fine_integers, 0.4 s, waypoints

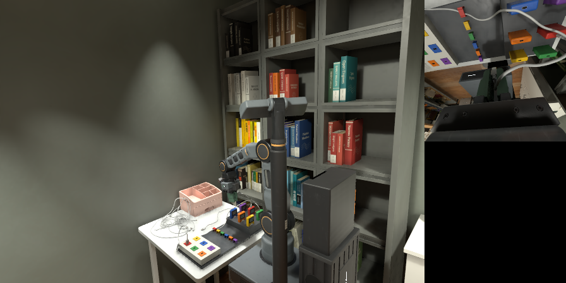R 368 -49 211, -16 1 -99, -1 -100 -1, 10. Base. Camera -495 832 762, 74 -65 -18, -67 -74 -6
36797,-4879,21053,-31236,85,2504,1007,0,0,0

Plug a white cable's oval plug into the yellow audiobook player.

32143,-10255,18729,-31258,96,3242,81,20,0,6
